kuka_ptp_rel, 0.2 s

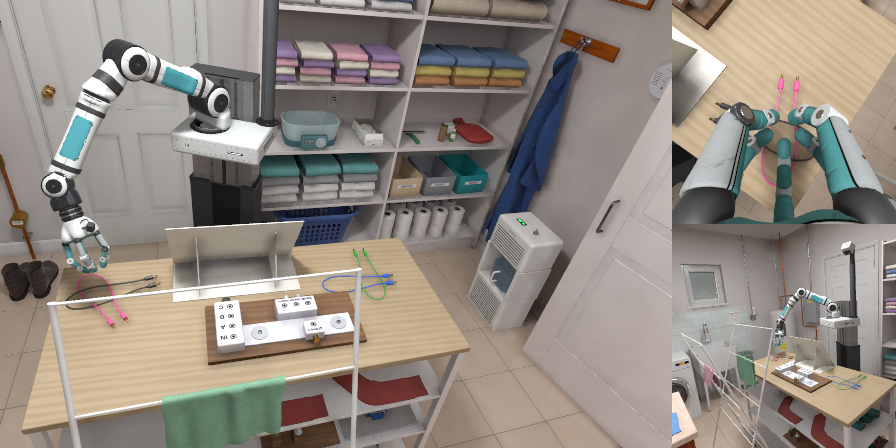R joints 25 53 91 49 43 19, 651 -133 150, 28 44 -85, 18 -90 -41, 29, tips 0 -23 147, 21 -7 146, 13 18 146, -13 18 146, -21 -7 147. Torso joints 858. Base. Camera 1565 613 1096, -82 -5 -57, -15 98 12

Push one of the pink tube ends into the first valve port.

PTP_REL {A1 0.27, A2 3.33, A3 -2.59, A4 4.01, A5 0.28, A6 9.20}
GRIP(28.8)
